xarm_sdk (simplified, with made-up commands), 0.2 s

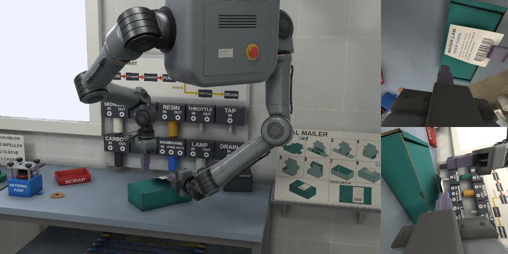R 344 -32 113, 100 0 -10, 10 1 100, 0. L 443 30 135, 6 0 -100, -100 0 -6, 0. Base. Camera -1215 852 731, 83 -51 -23, -53 -85 1
right.set_servo_cartesian([343.8, -32.5, 112.9, 95.7, 0.4, 89.9])
right.set_gripper_position(3)
left.set_servo_cartesian([443.4, 30.4, 135.1, -176.6, 0.0, -90.1])
left.set_gripper_position(0)
base.move(0.0, 0.0, 0.0)

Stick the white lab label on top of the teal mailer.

right.set_servo_cartesian([344.9, -32.4, 106.2, 97.2, 0.4, 89.9])
right.set_gripper_position(0)
left.set_servo_cartesian([443.8, -12.6, 125.1, -174.1, 0.1, -90.1])
base.move(-0.1, 0.1, 0.0)
